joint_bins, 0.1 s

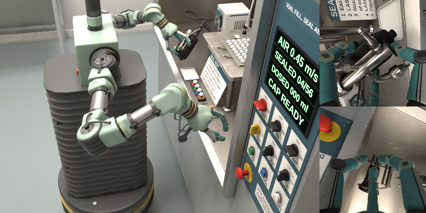R joints 106 107 -80 113 -118 82 85, 389 -592 238, 72 -8 -69, 18 98 7, 24, tips 0 -20 146, 17 10 146, -17 10 147. L joints 47 54 -34 138 -152 101 -135, 478 199 129, 61 -35 -71, -79 -29 -53, 72, tips 0 46 146, 37 -24 146, -39 -15 146. Torso joints 255. Base. Camera -28 -1459 1093, 18 76 -62, 98 -22 1

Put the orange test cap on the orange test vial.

122 118 129 130 121 141 137 44 128 128 128 128 128 128 128 128 128 133 127 126 121 130 136 132 103 129 128 128 128 128 128 128 128 128 128 128 128 128
